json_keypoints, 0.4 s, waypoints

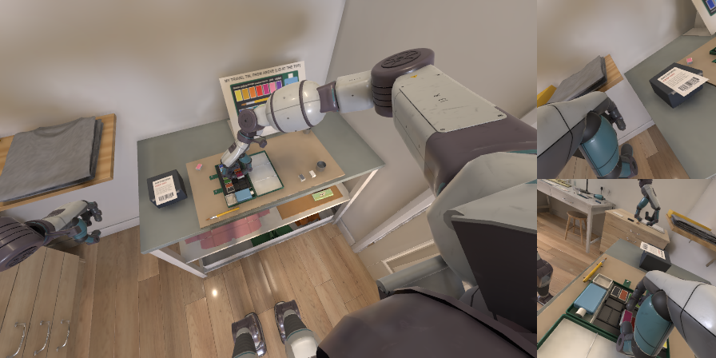R 597 -50 38, -15 -10 -98, -6 99 -9, 12, tips 24 35 133, 26 79 135, 9 55 79. L 482 441 112, -1 0 -100, -100 -8 1, 17, tips 24 -32 133, 26 -84 135, 8 -54 93. Camera 100 -22 733, 53 -17 -83, -31 -95 0
{"right": {"points": [615.1, -38.3, 156.0, 598.5, -66.3, 39.4, 596.5, -34.5, 36.4], "thumb": [24.0, 34.8, 133.5], "index": [26.1, 79.2, 135.4], "middle": [8.9, 55.2, 79.4]}, "left": {"points": [483.2, 440.6, 231.9, 464.0, 439.1, 112.0, 500.8, 442.0, 111.8], "thumb": [24.3, -32.0, 132.9], "index": [25.7, -84.0, 134.9], "middle": [8.4, -54.4, 92.9]}}

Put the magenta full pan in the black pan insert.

{"right": {"points": [624.0, -37.7, 149.4, 599.2, -59.8, 33.7, 598.1, -39.9, 31.8], "thumb": [24.3, 40.3, 131.2], "index": [26.6, 74.1, 133.2], "middle": [8.9, 55.2, 79.3]}, "left": {"points": [483.3, 441.0, 231.8, 463.9, 439.4, 111.9, 501.0, 442.3, 111.7], "thumb": [24.2, -31.7, 133.0], "index": [25.7, -84.2, 134.9], "middle": [8.4, -54.4, 92.8]}}
